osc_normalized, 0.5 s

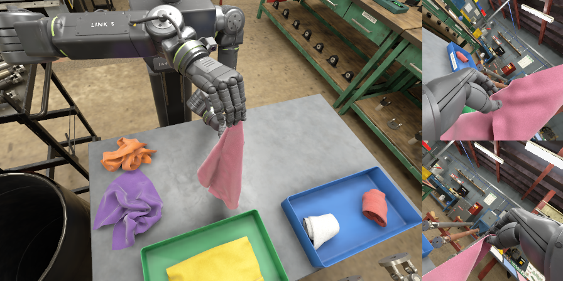R 599 -3 1282, 62 25 -74, 69 27 67, 0, tips 13 35 104, 18 43 106, 2 38 105, -11 39 102, -24 40 91. L 549 40 1076, 93 -36 3, -36 -93 7, 15, tips 13 -25 105, 18 -53 105, 4 -51 106, -11 -54 102, -23 -54 92. Base. Camera 802 -150 1563, -50 24 -83, 33 94 8

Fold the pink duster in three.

[0.000, 0.000, 0.000, 0.000, 0.000, 0.000, 1.00, 0.000, 0.000, 0.000, 0.000, 0.000, 0.000, 0.000, 0.000, 0.000, 0.000, 0.000, 0.000, 0.000, 0.000, 0.000, 0.000, 0.000, 0.000, 0.000, 0.000, 0.000, 1.00, 0.001, -0.053, 0.001, 0.000, 0.047, 0.001, 0.000, 0.057, -0.005, 0.000, 0.048, 0.001, -0.003, 0.049, 0.000, 0.000, 0.000, 0.000]
